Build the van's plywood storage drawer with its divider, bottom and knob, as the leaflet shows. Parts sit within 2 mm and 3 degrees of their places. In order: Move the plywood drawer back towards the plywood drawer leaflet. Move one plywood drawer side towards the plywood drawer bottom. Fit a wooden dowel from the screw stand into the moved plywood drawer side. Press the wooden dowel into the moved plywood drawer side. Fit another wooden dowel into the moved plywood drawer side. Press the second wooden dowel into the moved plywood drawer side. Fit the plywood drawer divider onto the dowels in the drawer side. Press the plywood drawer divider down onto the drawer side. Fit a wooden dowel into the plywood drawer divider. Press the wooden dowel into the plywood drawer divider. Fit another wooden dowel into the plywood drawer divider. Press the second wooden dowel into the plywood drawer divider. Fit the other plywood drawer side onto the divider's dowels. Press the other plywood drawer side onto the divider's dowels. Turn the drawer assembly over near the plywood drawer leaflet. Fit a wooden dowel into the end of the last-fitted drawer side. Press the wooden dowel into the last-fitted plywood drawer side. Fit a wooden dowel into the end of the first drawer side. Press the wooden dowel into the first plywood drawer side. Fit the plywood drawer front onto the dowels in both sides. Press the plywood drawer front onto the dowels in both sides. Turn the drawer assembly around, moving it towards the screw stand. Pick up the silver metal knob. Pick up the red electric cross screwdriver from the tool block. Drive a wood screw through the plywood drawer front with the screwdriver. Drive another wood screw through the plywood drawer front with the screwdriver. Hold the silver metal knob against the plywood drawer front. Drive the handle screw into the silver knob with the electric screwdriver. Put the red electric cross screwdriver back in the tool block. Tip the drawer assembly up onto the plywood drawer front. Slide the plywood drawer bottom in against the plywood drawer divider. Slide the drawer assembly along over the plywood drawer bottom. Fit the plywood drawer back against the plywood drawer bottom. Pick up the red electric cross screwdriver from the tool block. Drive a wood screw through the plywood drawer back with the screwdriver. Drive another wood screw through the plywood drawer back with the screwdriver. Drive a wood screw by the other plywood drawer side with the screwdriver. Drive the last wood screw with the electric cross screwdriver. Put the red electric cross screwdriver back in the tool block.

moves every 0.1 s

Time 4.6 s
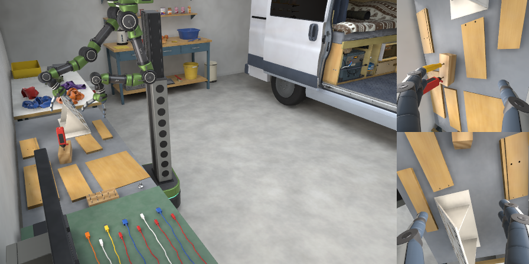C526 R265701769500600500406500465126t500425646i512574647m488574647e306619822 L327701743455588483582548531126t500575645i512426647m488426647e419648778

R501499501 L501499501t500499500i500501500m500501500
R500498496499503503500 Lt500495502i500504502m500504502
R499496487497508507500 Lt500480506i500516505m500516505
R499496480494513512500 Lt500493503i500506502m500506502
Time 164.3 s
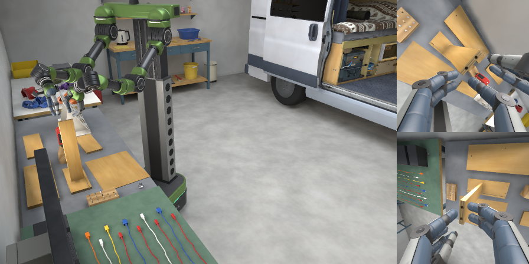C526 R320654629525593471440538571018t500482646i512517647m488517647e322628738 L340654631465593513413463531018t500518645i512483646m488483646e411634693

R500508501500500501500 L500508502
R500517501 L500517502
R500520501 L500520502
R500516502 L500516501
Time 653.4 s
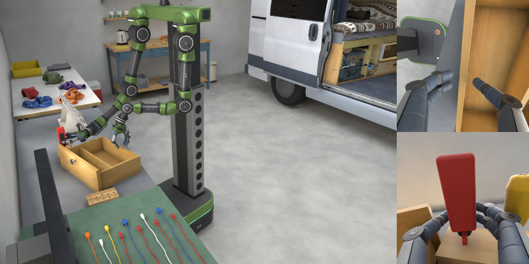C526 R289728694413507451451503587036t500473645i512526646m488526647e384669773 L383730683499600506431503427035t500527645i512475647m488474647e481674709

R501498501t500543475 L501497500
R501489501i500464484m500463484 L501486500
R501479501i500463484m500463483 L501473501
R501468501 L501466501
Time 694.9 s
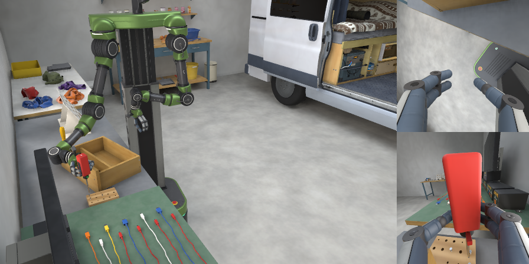C526 R362715584563505422422499437034t500477642i512529648m488529648e348674686 L410725726533588467435547560039t500529645i512472647m488472647e480684769

Rt500539476i500462484
hold
hold
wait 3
R500497502
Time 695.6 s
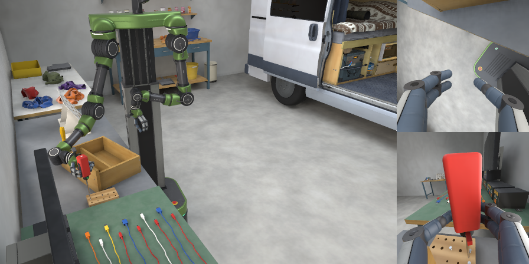C526 R362716584563506422422499437034t500478642i512529648m488529648e347674686 L410725726533588467435547560039t500529645i512472647m488472647e480684768

hold
hold
R501498501
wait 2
R499500503
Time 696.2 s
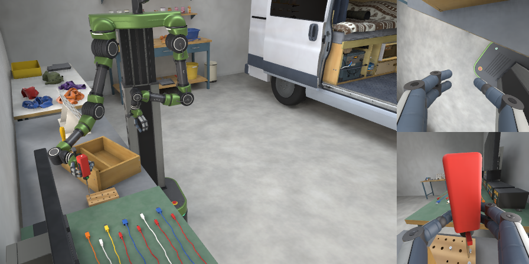C526 R362716584563506422422499437034t500478642i512529648m488529648e347674686 L410725726533588467435547560039t500529645i512472647m488472647e480684768

R498501504501500501500
R498501504
R499499503
hold
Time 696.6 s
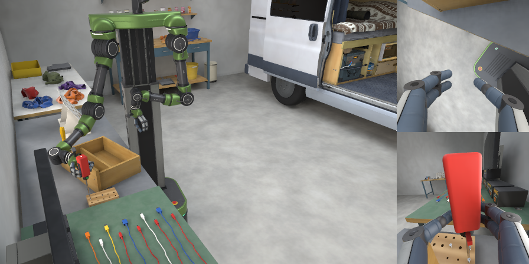C526 R361716585563507422422499437034t500478642i512529648m488529648e347674686 L410725726533588467435547560039t500529645i512472647m488472647e480684768

hold
hold
R500501501
R500503502
R500505502
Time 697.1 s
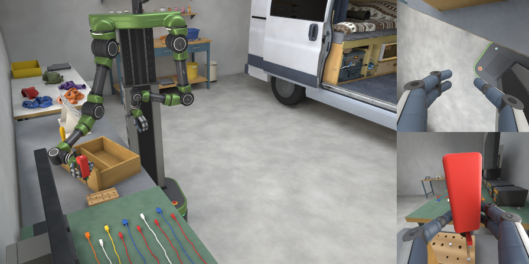C526 R361717585563507422422499437034t500478642i512529648m488529648e347674686 L410725726533588467435547560039t500529645i512472647m488472647e480684768

R501505501
R501504501
R501503501
R501503502t500540475
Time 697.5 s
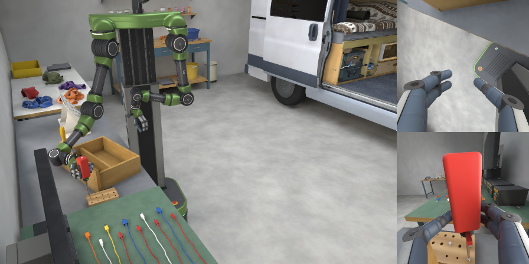C526 R361719585563506422422499437034t500478642i512529648m488529648e346673685 L410725726533588467435547559039t500529645i512472647m488472647e480684768

hold
hold
R500501501
hold
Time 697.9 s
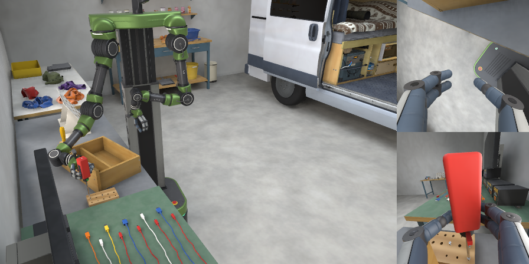C526 R361719585563507422422499437034t500478642i512529648m488529648e346673684 L410725726533588467435547559039t500529645i512472647m488472647e480684768

hold
hold
hold
R501496501
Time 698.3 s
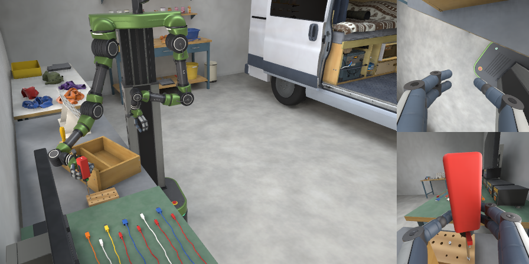C526 R361719585563507422422499437034t500478642i512529648m488529648e346673684 L410725726533588467435547559039t500529645i512472647m488472647e480684768

R501490501
R501484501
R500480502
R501480503
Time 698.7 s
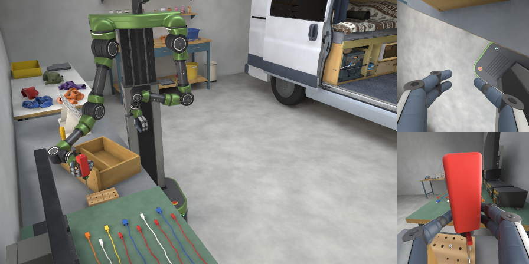C526 R361715585563507422422499437034t500478642i512529648m488529648e348675687 L410725726533588467435547560039t500529645i512472647m488472647e480684768

R501480502
R501479501
R501478501
R500477501
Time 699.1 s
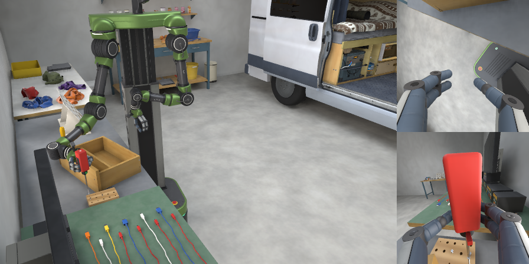C526 R361709585563507422422499437034t500478642i512529648m488529648e349676690 L410725726533588467435547560039t500529645i512472647m488472647e480684768

R500478502
R501484502
R501490502
hold
